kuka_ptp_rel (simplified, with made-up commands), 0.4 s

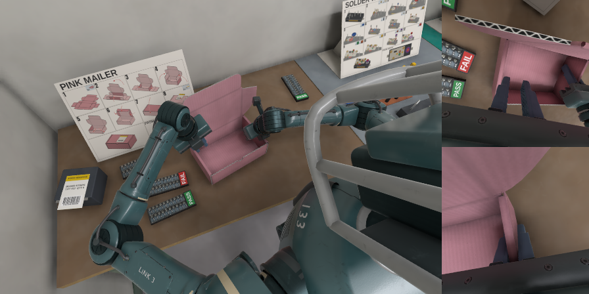R joints 48 39 -66 112 29 -85 68, 496 -152 823, 53 -3 -85, -6 -100 -1, 9. L joints 70 28 -64 97 77 -93 60, 484 60 936, 7 -26 -96, -5 -96 26, 20. Torso joints 361. Base. Camera 97 217 1572, 46 -27 -85, -58 -82 -5

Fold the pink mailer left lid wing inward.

R: PTP_REL {A1 0.45, A2 -0.23, A3 0.28, A4 -0.29, A5 0.85, A6 -0.48, A7 -0.42}
R: GRIP(0.0)
L: PTP_REL {A1 -7.48, A2 13.30, A3 13.03, A4 -2.80, A5 11.23, A6 10.71, A7 -15.68}
L: GRIP(0.0)
